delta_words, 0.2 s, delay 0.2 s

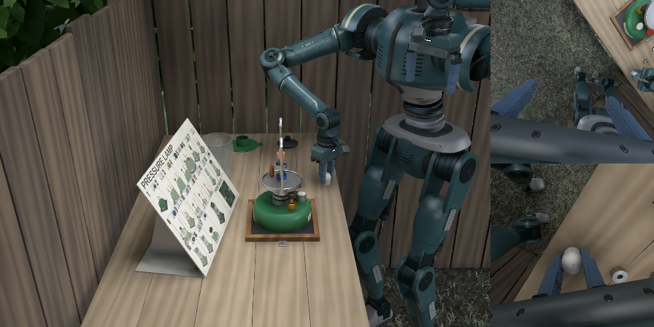R 233 858 1572, 0 100 0, -72 0 -70, 29. L 428 433 1251, 0 100 0, -55 0 84, 110. Base. Camera 881, -2 45 89, 100 4 0

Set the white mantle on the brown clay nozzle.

R left 4 up 67 near 5 tipaway 0 close 3 L right 0 B500500500
